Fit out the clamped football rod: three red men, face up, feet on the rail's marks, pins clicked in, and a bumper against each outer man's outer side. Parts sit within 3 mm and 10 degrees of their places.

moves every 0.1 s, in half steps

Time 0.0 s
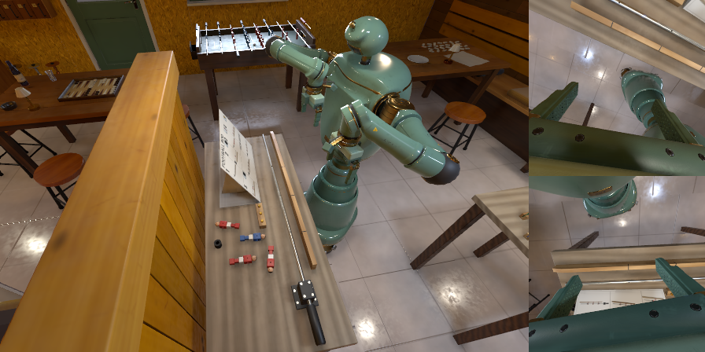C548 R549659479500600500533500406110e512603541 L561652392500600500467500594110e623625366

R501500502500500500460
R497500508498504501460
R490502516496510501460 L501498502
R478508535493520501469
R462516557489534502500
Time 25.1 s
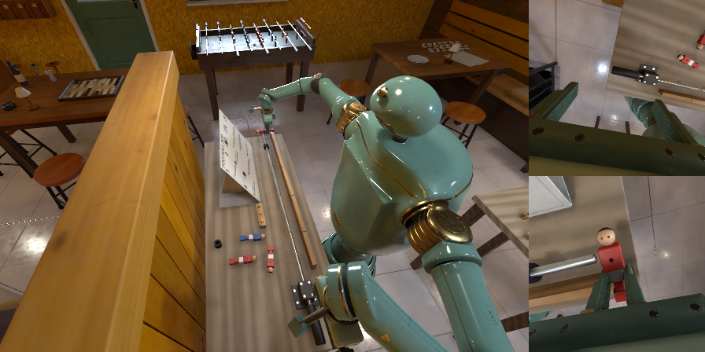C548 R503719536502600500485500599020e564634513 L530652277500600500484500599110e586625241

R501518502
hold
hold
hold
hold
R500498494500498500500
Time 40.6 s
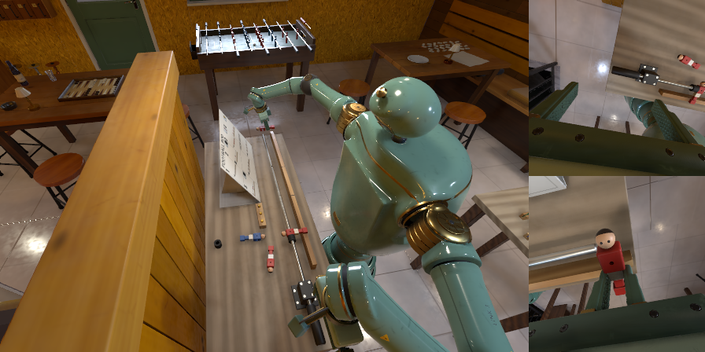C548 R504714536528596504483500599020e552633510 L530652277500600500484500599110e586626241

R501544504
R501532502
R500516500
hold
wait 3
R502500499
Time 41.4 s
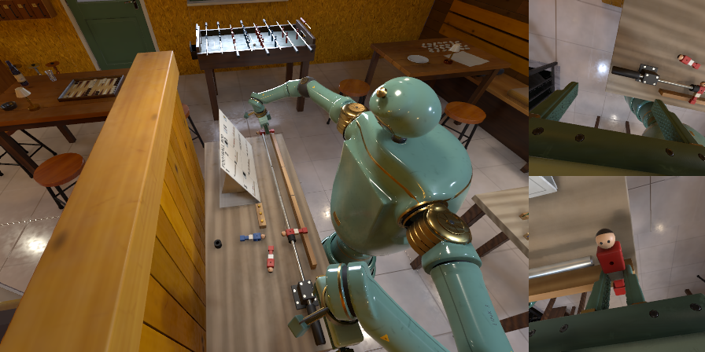C548 R504720536528596505483500599020e549635508 L530652277500600500484500599110e586626241

R503502495500502500500
R503502492
R502500490
R502500490
R502500490
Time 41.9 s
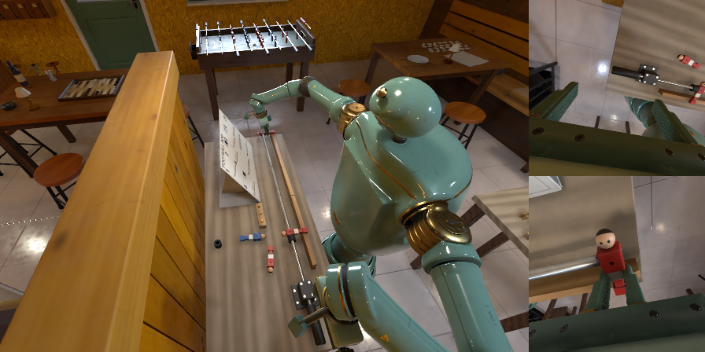C548 R504720534528596504484500599020e550635509 L530652277500600500484500599110e586626241

R502500490
R502498490
R502498490
R502500490
R502500490
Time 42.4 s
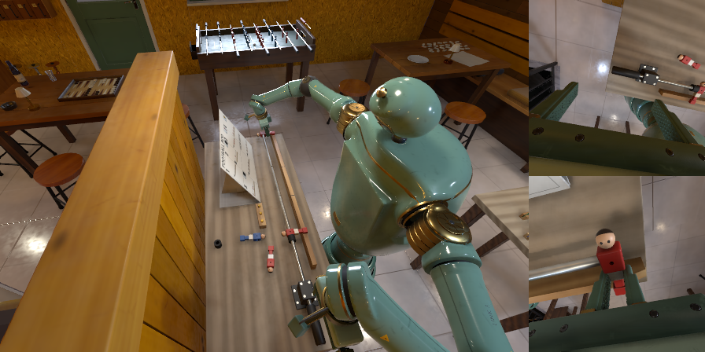C548 R504720531528596504484500599020e551635509 L530652277500600500484500599110e586626241

R503500492
R503500495
R503500497
hold
hold
R502500499
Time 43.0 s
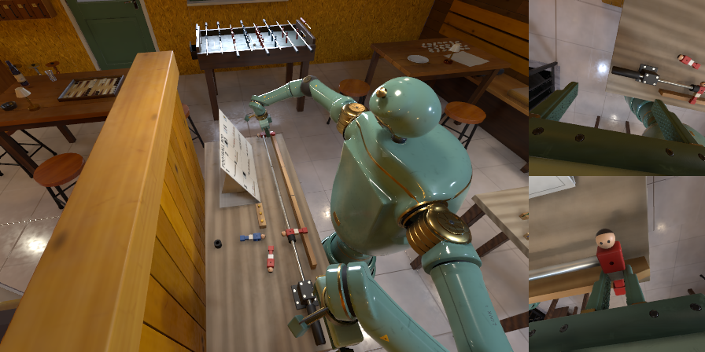C548 R505720530527596504484500599020e552635510 L530652277500600500484500599110e586626241

R504500489
R506500476
R510500454
R514500431499500498500
R516500412
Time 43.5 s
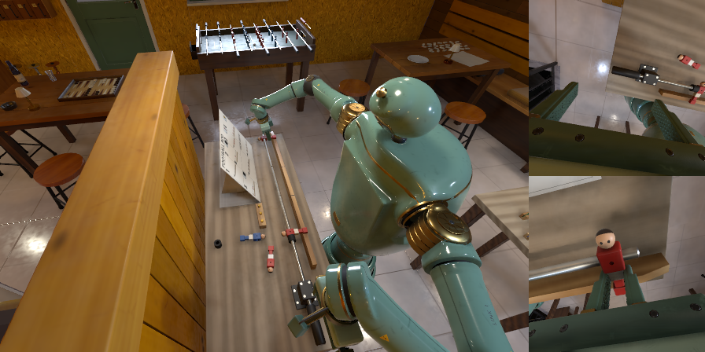C548 R506720520527596505484500599020e556635511 L530652277500600500484500599110e586626241

R518500399
R518498393
R518498391
R518500391
R520500392
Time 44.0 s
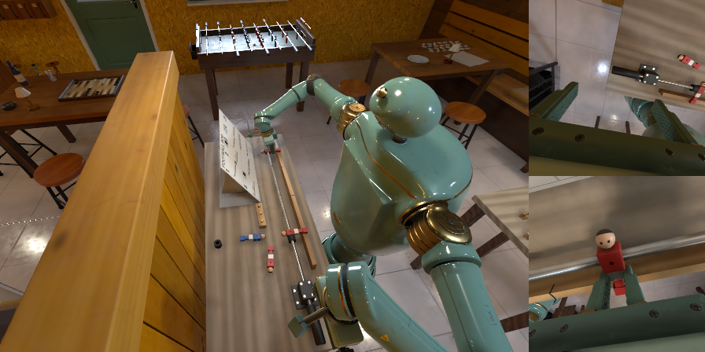C548 R511720491527596505484500599020e556635511 L530652277500600500484500599110e586626241

R518498393500500500500
R517498392
R518500391
R518500391499500498500
R517498392
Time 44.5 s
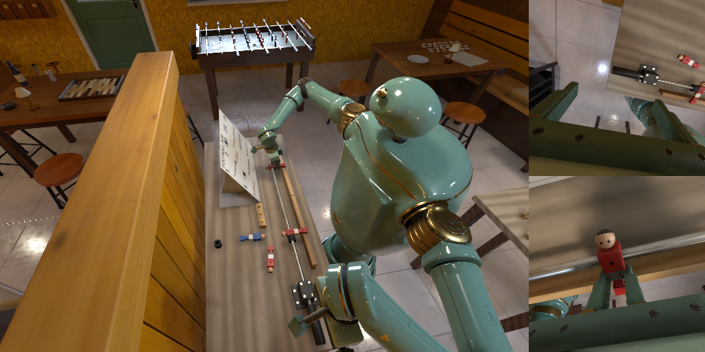C548 R516720461527596505484499599020e545636506 L530652277500600500484500599110e586626241

R517498392
R517500392
R517500395500500500500
R516498406
R514498422
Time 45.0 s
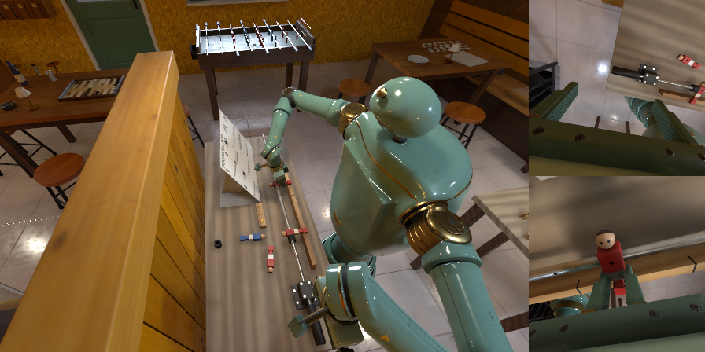C548 R520720432527596506484499599020e527641493 L530652277500600500484500599110e586626241

R508498445
R505498466
R502498485
hold
hold
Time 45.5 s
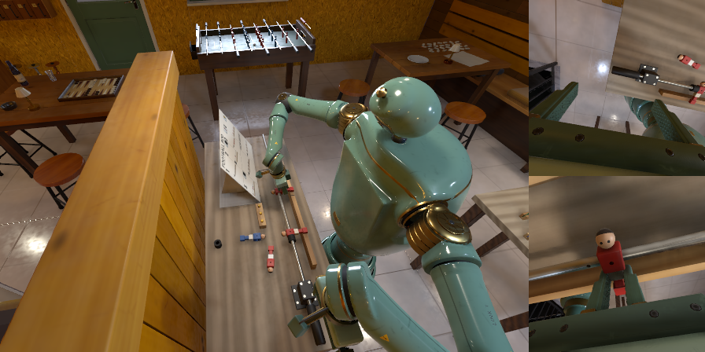C548 R522720424528596505484499599020e522643487 L530652277500600500484500599110e586626241

R500500494
R502500487
R504500478
R506500471
R504500475
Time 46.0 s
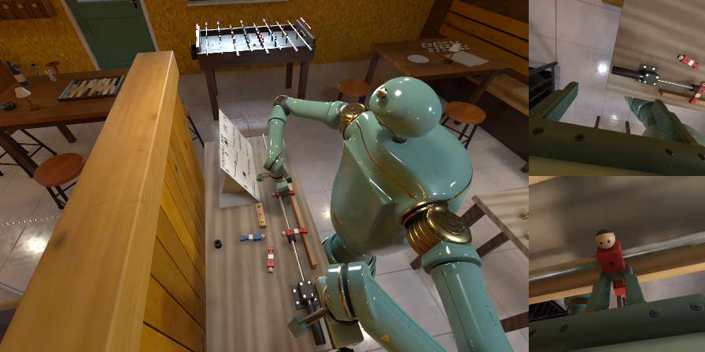C548 R523720418527596505484499599020e519644484 L530652277500600500484500599110e586626241

R503500482
hold
hold
R500500500
hold
R500500500500500500516
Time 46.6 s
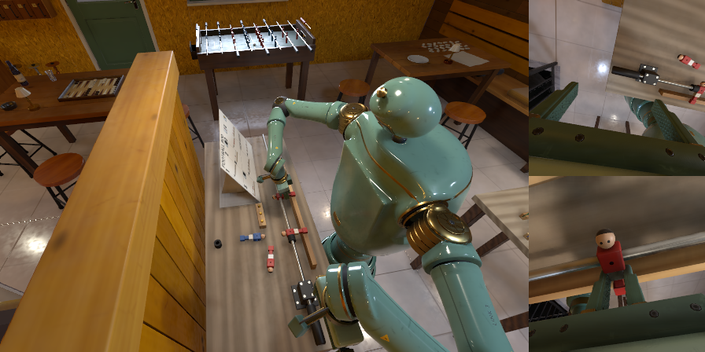C548 R523720417527596505484499599020e518645482 L530652277500600500484500599110e586626241

hold
hold
hold
R501496502
R501482502
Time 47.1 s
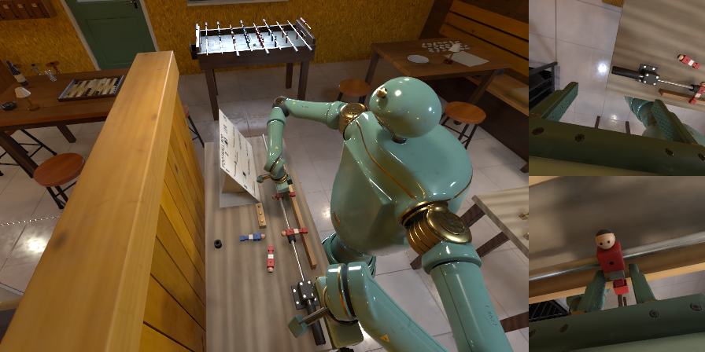C548 R523719417527596505484499599036e518645482 L530652277500600500484500599110e586626241

R500466497500498500504
R499448490500496500500
R496442480498490501500
R489460457493476504500
R479484431488460505500
